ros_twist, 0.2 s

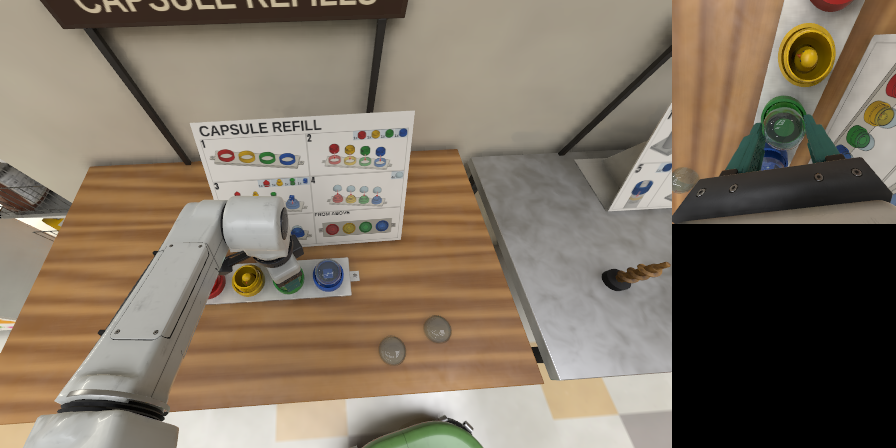R 701 236 58, 0 0 -100, 96 29 0, 55. Base. Head -15 62. Camera 504 179 608, 45 -12 -88, -26 -97 0

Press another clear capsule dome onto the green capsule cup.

twist: {linear: {x: 0.000, y: 0.000, z: -0.009}, angular: {x: 0.00, y: 0.00, z: 0.00}}
gripper: {position: 0.070}
cmd_vel: {linear: {x: 0.000, y: 0.000}, angular: {z: 0.00}}
head: {pan: 0.00, tilt: 0.00}
